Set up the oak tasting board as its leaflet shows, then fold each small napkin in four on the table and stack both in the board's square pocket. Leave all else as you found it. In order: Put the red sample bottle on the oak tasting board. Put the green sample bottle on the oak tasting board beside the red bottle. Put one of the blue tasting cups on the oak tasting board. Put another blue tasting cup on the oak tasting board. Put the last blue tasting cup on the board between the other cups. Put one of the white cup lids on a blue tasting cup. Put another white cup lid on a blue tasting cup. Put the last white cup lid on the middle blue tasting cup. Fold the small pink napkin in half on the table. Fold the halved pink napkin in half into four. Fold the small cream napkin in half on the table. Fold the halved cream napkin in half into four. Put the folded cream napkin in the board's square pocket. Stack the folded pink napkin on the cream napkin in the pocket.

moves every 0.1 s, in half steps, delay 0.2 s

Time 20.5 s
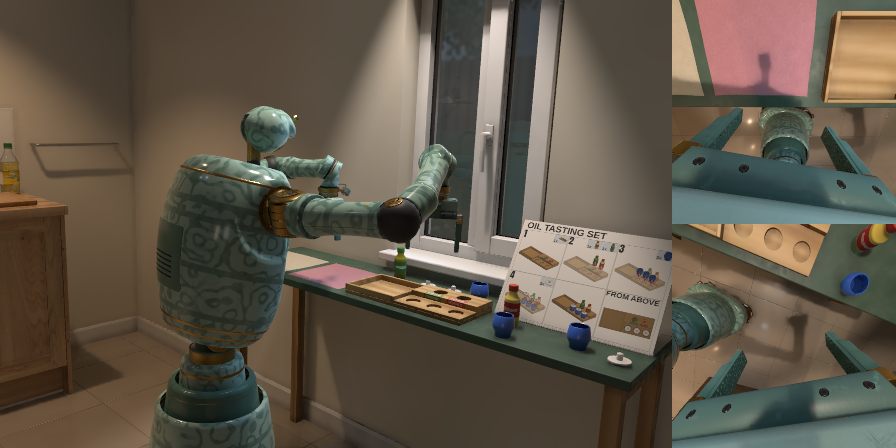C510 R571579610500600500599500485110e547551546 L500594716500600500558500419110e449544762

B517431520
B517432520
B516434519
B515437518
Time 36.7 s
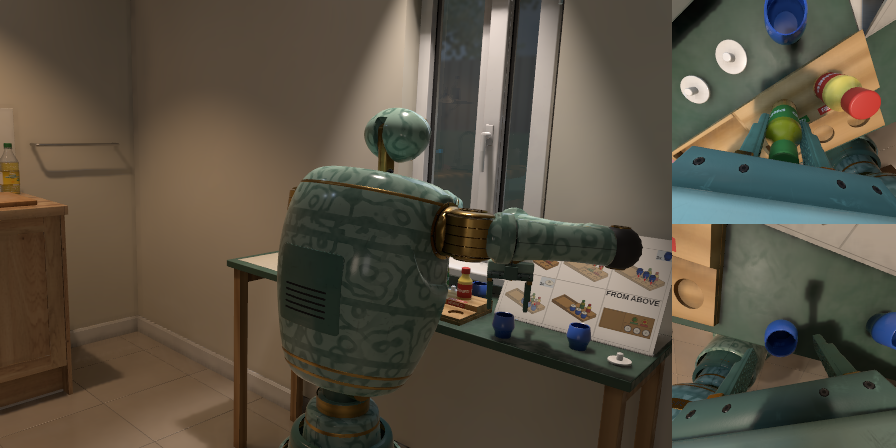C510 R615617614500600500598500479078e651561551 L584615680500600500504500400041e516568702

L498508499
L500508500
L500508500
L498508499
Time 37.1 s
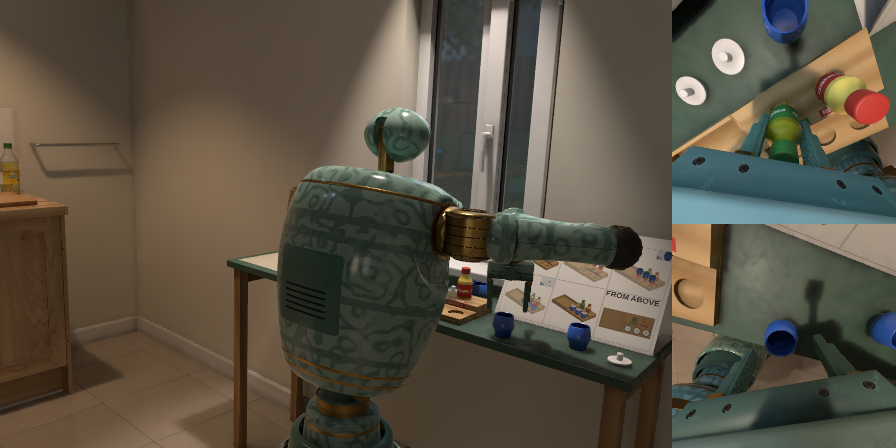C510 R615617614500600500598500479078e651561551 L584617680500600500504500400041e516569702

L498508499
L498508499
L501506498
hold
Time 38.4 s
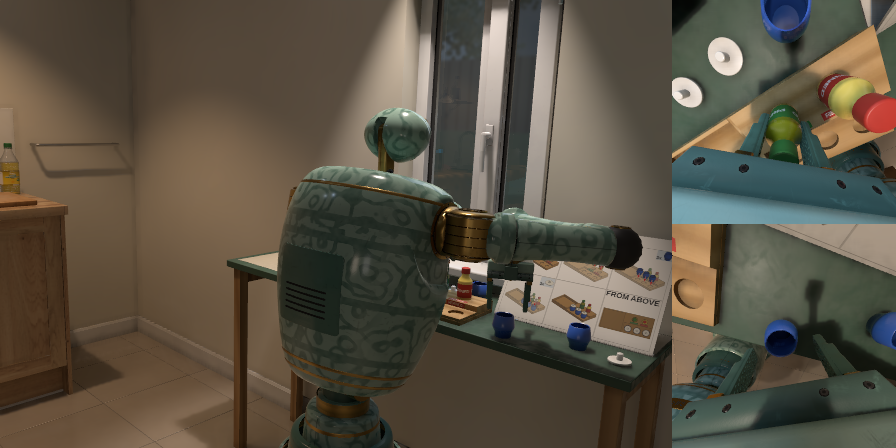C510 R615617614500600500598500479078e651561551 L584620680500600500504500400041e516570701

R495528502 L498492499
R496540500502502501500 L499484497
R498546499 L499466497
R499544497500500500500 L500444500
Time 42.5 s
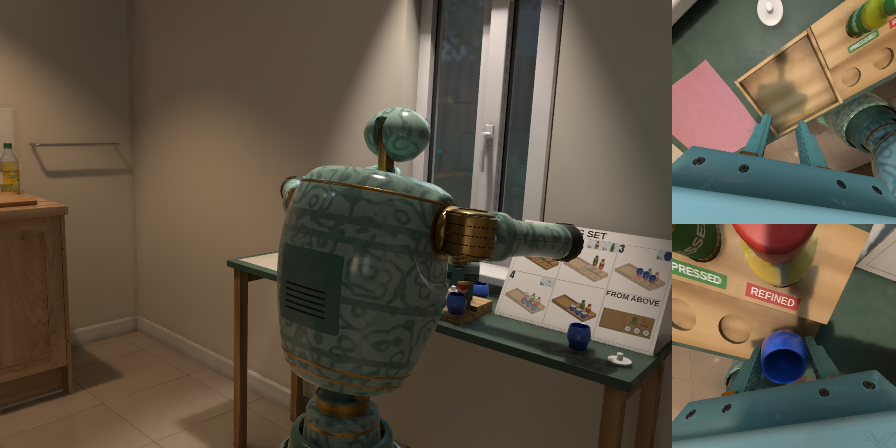C510 R588626645500600500598500478056e638567592 L540595704501600500504500400035e469555708

hold
R500498500
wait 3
R498500499500500500511 L500500500500500500503
L508498497
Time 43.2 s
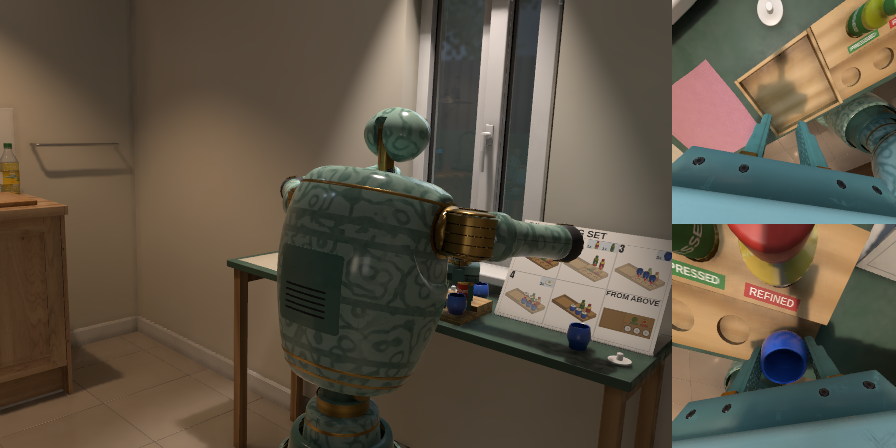C510 R589627645500600500598500478056e638567592 L540595704501600500504500400035e469555708

R498498499 L519496494500500500503
R498492499 L537492489
R498480499 L556492486502500501506
R500460500 L576490483
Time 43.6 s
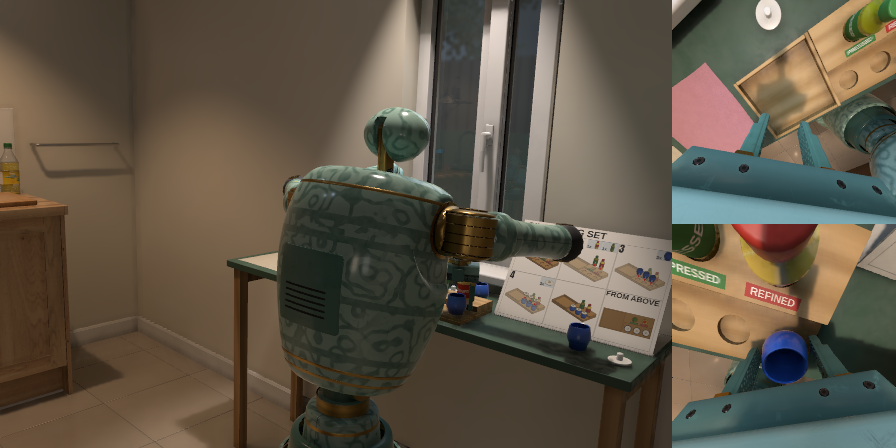C510 R588627645500600499598500478067e638567592 L543595703501600499504499400041e472555708

R503438499 L590492478500500500506
R514422489 L598494476
R532418476500500500503 L602500476500500500507
R557446457 L603506474
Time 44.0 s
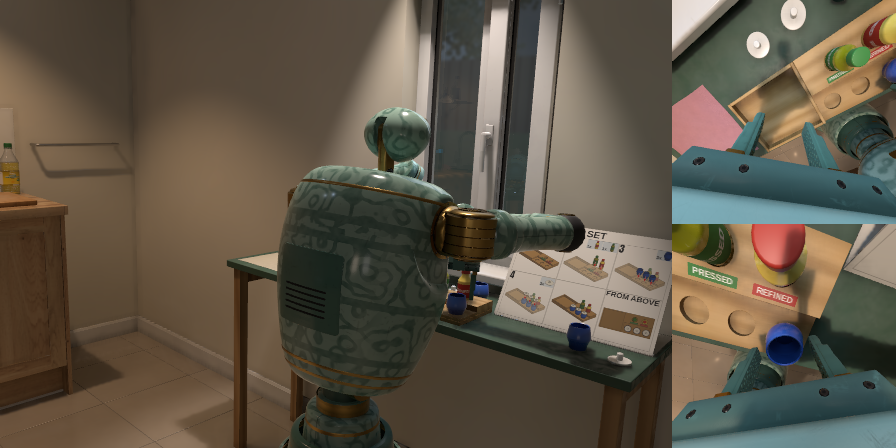C510 R589615644500600500598500478067e639558591 L562593699500600499504499400053e493552709

R576478442e539498414 L603514474501500498505e599514472
R587500434500502500500 L602524476e596524466
R589508435 L598532476501500498506e592526459
R590510433 L595540476e586530454
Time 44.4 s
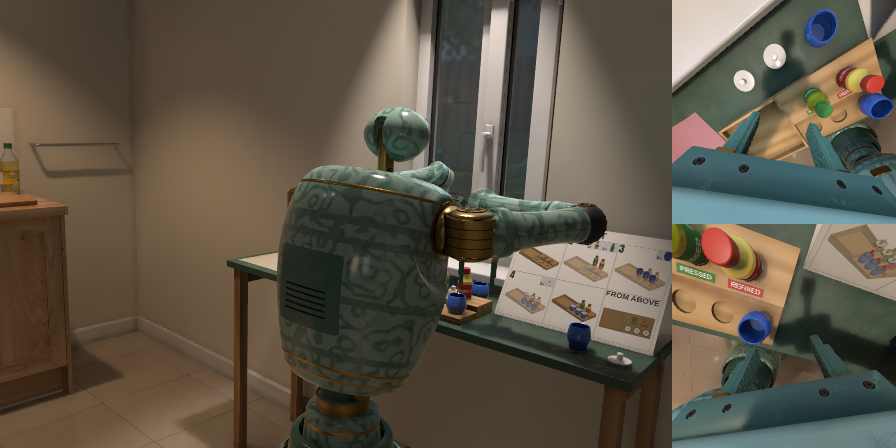C510 R604608634500600501597501478070e647555575 L584596695499600499504499400065e514554703

R590510433498498499504 L590548478501500498505e583534448
R589510435 L587554479
R587510434 L582552481502500496503
R587510434 L569550483
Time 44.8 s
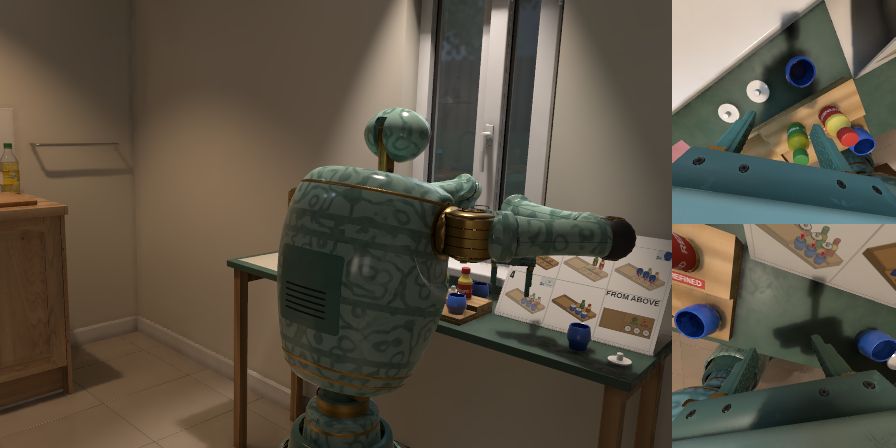C510 R623610621500600500598501478074e651558553 L603606691498600499504499400076e533560692

R589508435501502498504 L549544487
R588508437 L529534492
R584510437 L513522497501500498500
R571514449 L504510500
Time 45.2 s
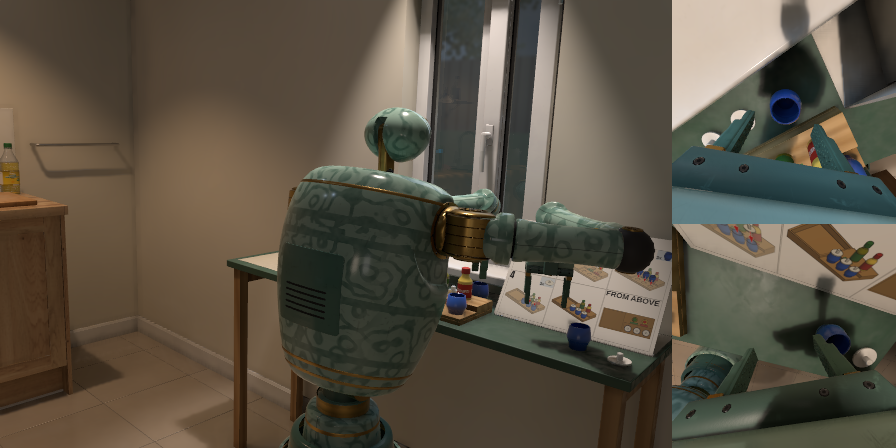C510 R643612607500600501597500477078e650560534 L614615688499600500504500400079e543564681

R557516459 L502504501
R533516474 L500502500
R515514488
R504510496
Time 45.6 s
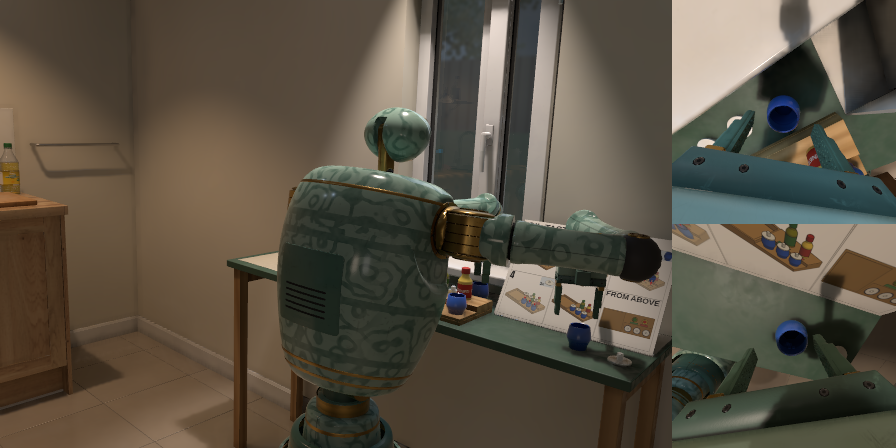C510 R655615599500600501597500477078e648561527 L615617688499600500504500400079e544565681

R501506498
hold
hold
hold
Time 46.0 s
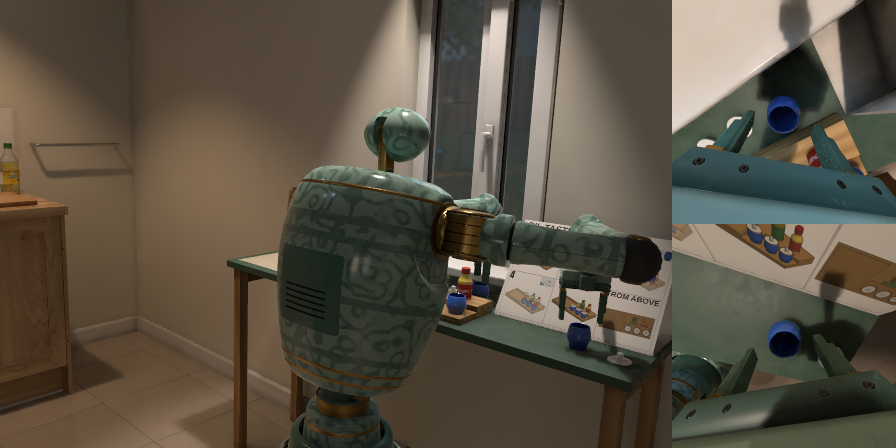C510 R656617598500600501597500477078e647562525 L615617688499600500504500400079e544565681

hold
L500506500
L499514502
L499528502
L499540502
L501544498
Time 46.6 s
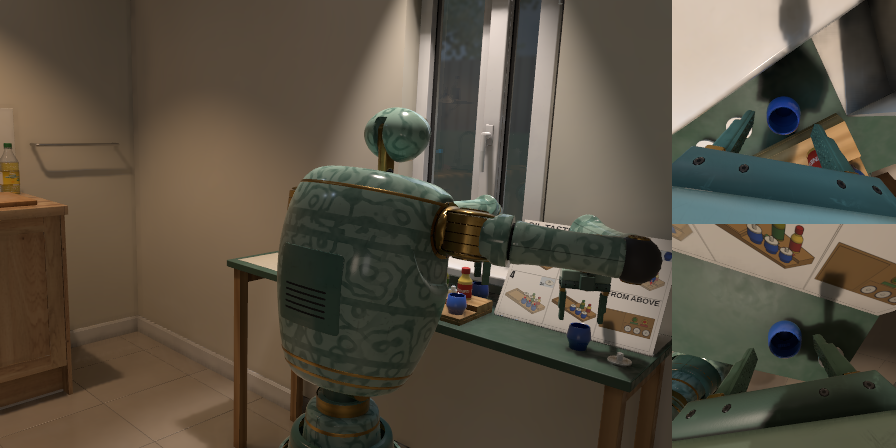C510 R656617598500600501597500477078e647562525 L615619689499600500504500400079e544567680

L499542497
L498532499
L498520499499500497500
L500508500
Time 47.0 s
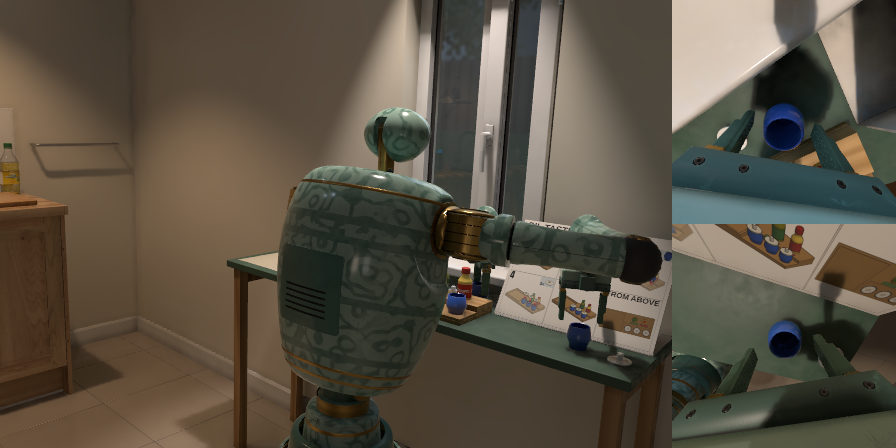C510 R656617598500600501597500477078e647562525 L615628689499600500504500400079e544572679

hold
hold
L498498499500500500470
hold
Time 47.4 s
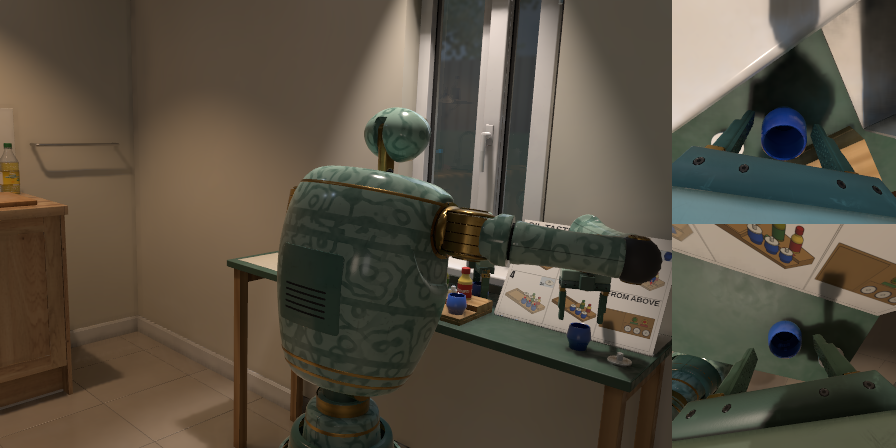C510 R656617598500600501597500477078e647562525 L615630689500600500504500400079e544572679

hold
L500500500
hold
hold
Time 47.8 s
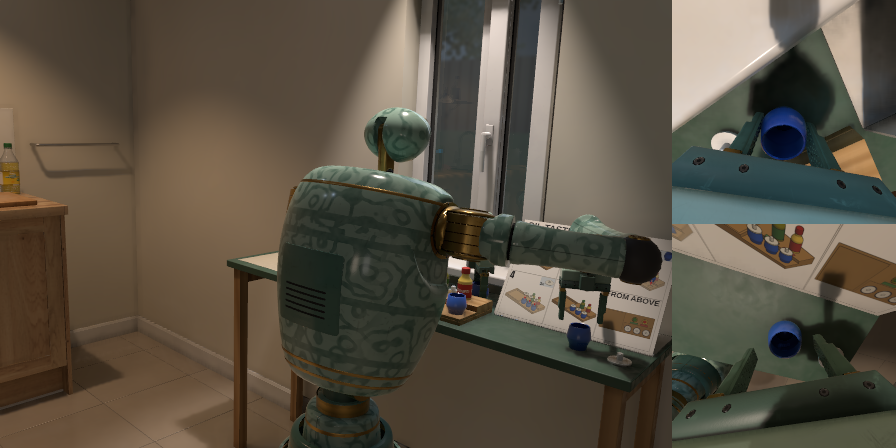C510 R656617598500600501597500477078e647562525 L615630689500600500504500400056e544572679

L500498500
L500488500
L498474499
L498452499
L496430498
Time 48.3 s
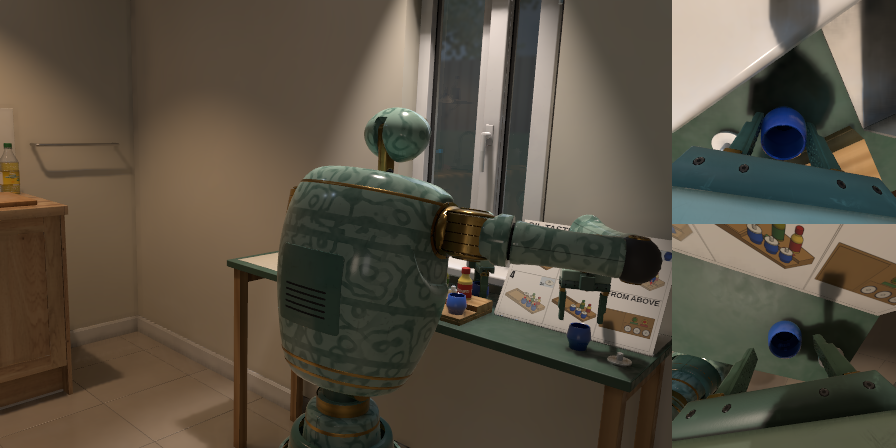C510 R656617598500600501597500477078e647562525 L615630689500600500504500400056e544572679

L487410495
L471398490500504500500
L450400484499508502500
L431414476499510502500
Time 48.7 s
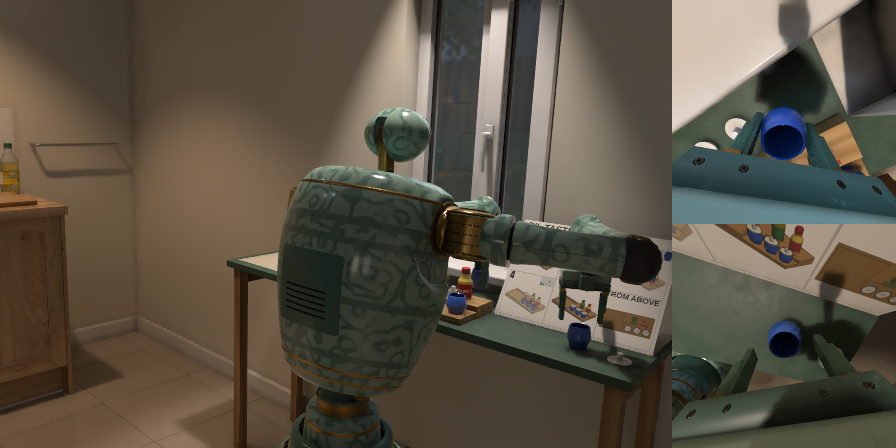C510 R656617598500600501597500477078e647562525 L614613688501600500504500400056e540563685

L416426471499512502500
L406436468498512504500
L399450465498514504500
L396470463498514504500
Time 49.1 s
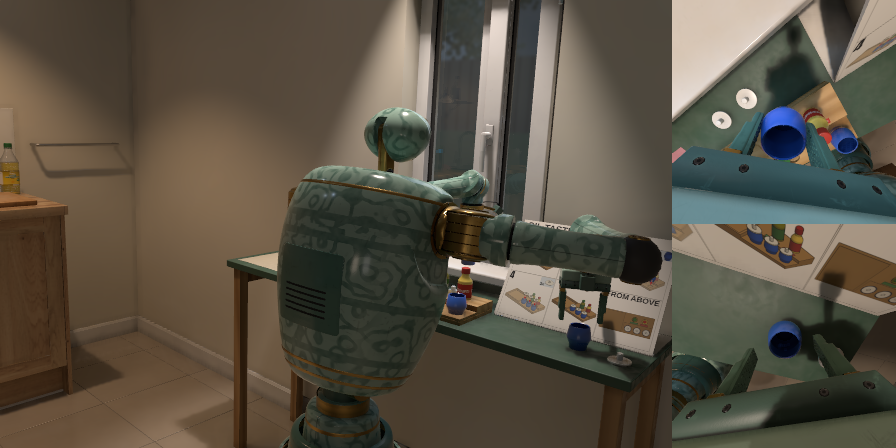C510 R656617598500600501597500477078e647562525 L599596683502600500496501400056e527555696

L392494461498516504500
L394516462498516504500
L403542466498514504500
L421562471499510502500
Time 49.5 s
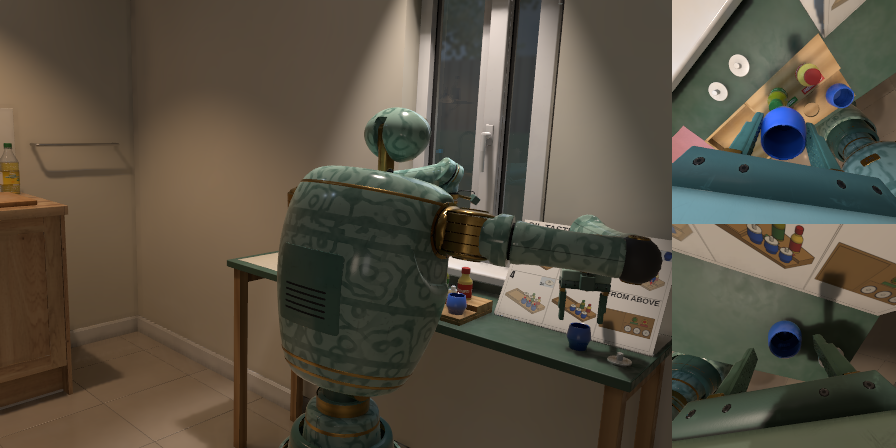C510 R656617598500600501597500477078e647562525 L578591675501600500485501401056e511551704

L449580481499506502500
L476592490499504502500e481576502
L491590495e489580495
L496576498
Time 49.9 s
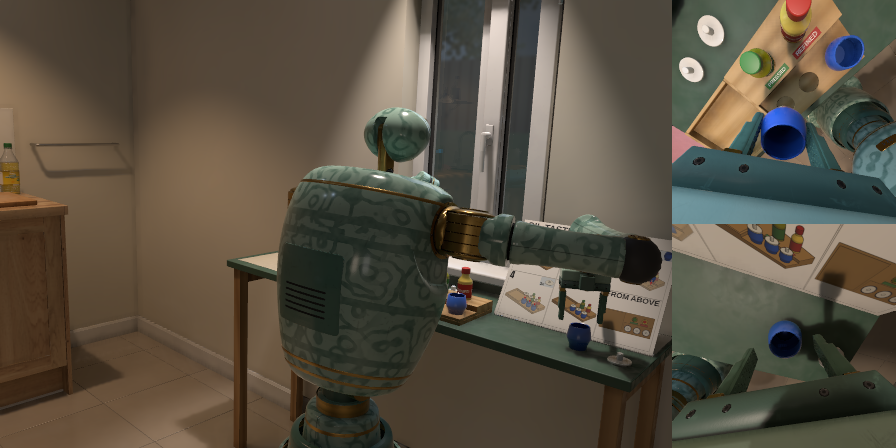C510 R656617598500600501597500477078e647562525 L564605669500600500479500402056e503563707

L498552499
L498530499
L500514500
L500506500
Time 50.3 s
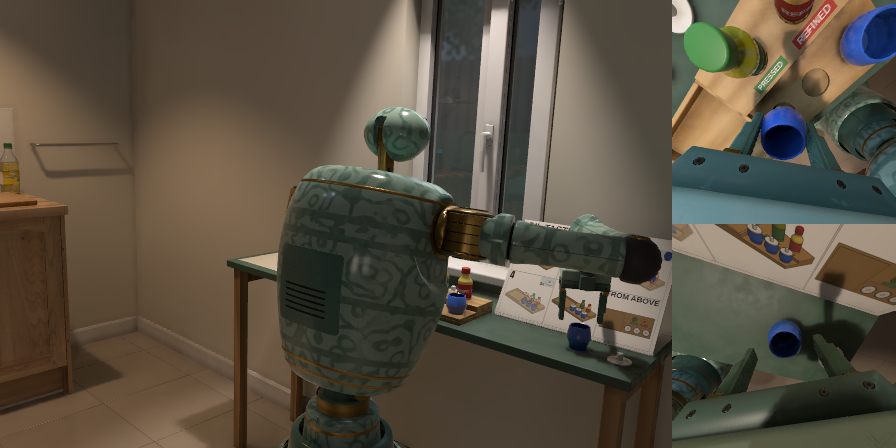C510 R656617598500600501597500477078e647561525 L563620669500600500478500402056e502573705

hold
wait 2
L498500499
L496504498
L493508496
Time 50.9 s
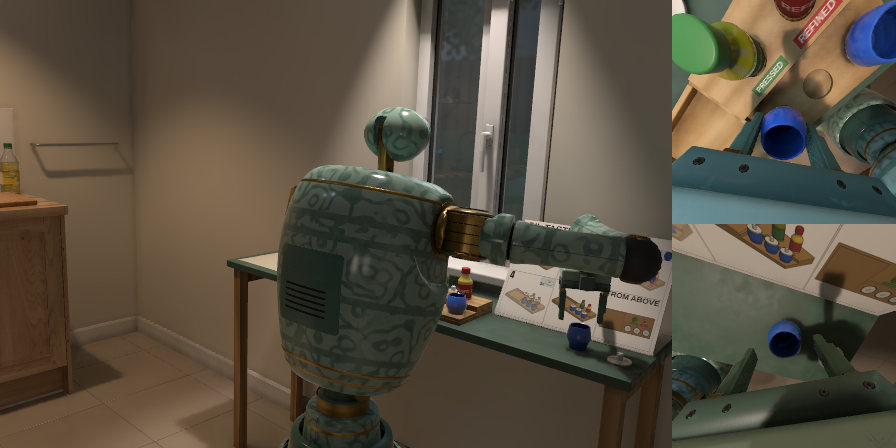C510 R656617598500600501597500477078e647561525 L563621669500600500478500402056e502574705

L492510498
L494508499
L494508499
L496510498
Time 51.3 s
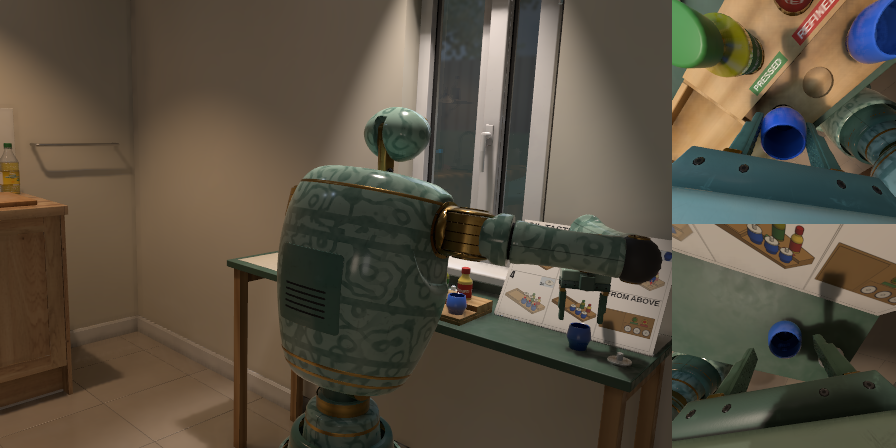C510 R656617598500600501597500477078e647561525 L562623669500600500478500402056e501575705

L498510499
L501508498
L500508500
L498510499
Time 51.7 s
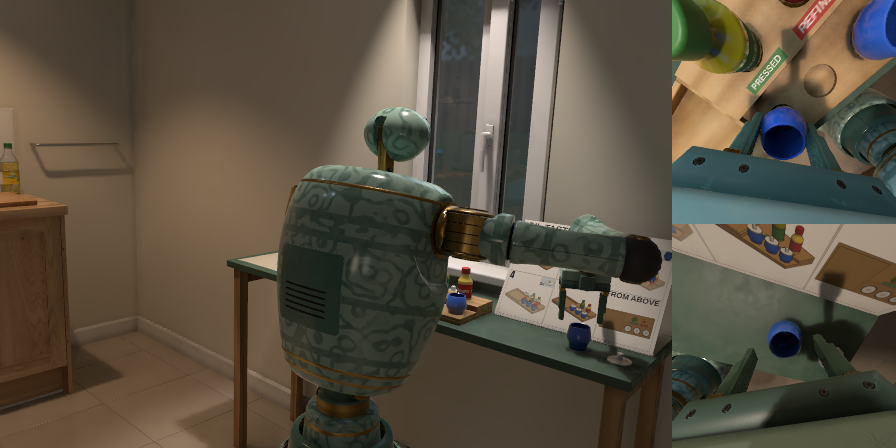C510 R656617598500600501597500477078e647561525 L562625669500600500478500402056e500576705

L498508499
L498504499
hold
hold
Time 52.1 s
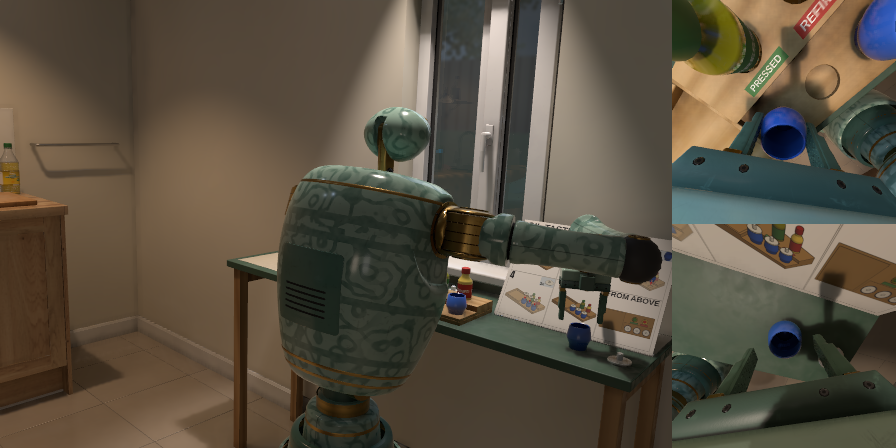C510 R656617598500600501597500477078e647561525 L562627669500600500478500402056e500578705

L500498500
hold
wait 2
R499504497 L498498499500500500511
R501514498
